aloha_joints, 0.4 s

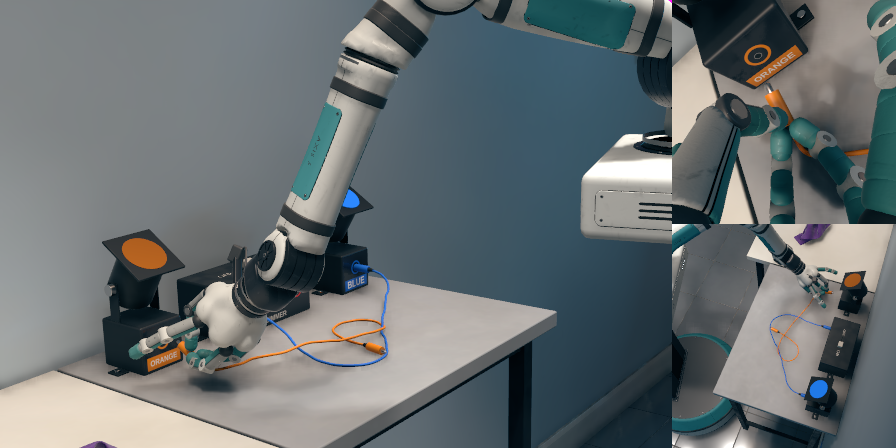R joints -30 63 94 -113 36 -29, 707 218 896, 74 -20 -64, -62 17 -77, 5, tips 0 -9 143, 89 -29 145, 8 9 144, -8 8 144, -89 -29 145. Torso joints 817. Base. Camera -43 1383 1399, 40 -89 -23, -92 -40 -3
[-0.526, 1.092, 1.632, -1.979, 0.635, -0.505, 0.03, 0.000, -0.009, 0.143, 0.089, -0.029, 0.145, 0.008, 0.009, 0.144, -0.008, 0.008, 0.144, -0.089, -0.029, 0.145, 0.817, 0.000, 0.000, 0.000]

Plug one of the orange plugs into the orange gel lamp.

[-0.495, 1.133, 1.552, -1.965, 0.612, -0.551, 0.01, 0.000, -0.009, 0.142, 0.089, -0.029, 0.145, 0.006, 0.008, 0.143, -0.005, 0.007, 0.143, -0.089, -0.029, 0.145, 0.817, 0.000, 0.000, 0.000]
